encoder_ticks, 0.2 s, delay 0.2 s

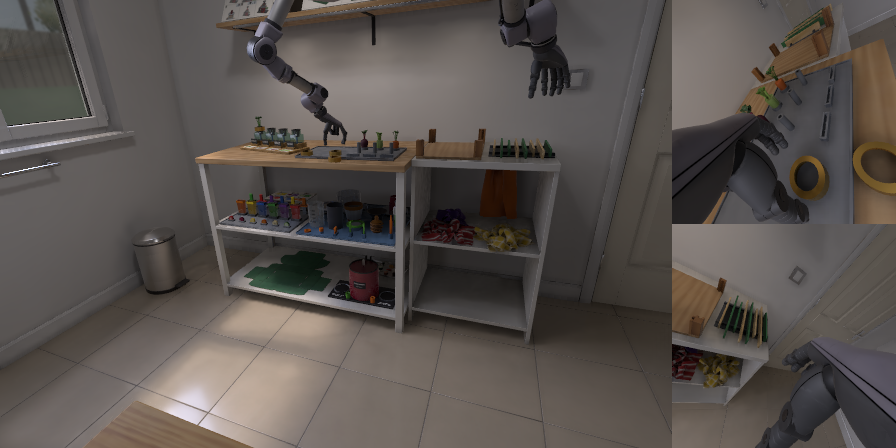R joints -42 68 107 27 -23 42, 353 -517 1131, 0 0 -100, 100 0 0, 96, tips 15 -12 123, 26 105 124, 5 106 125, -16 106 122, -40 102 103. L joints -37 14 98 31 -28 -31, 200 322 928, -2 4 -100, -95 33 3, 74, tips 15 -2 125, 25 -91 125, 5 -91 125, -11 -40 66, -27 -38 59. Torso joints 784. Base. Camera -876 -1040 1206, 57 73 -37, 78 -63 -6
1569,2816,3262,2350,1785,2531,96,15,-12,123,26,105,124,5,106,125,-16,106,122,-40,102,103,1626,2207,3163,2399,1735,1695,74,15,-2,125,25,-91,125,5,-91,125,-11,-40,66,-27,-38,59,784,0,0,2048

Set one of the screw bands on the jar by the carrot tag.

1569,2816,3262,2351,1786,2531,96,15,-12,123,26,105,124,5,106,125,-16,106,122,-40,102,103,1622,2222,3157,2514,1743,1585,74,15,-2,125,25,-90,125,5,-90,125,-11,-40,66,-27,-38,59,784,0,0,2048
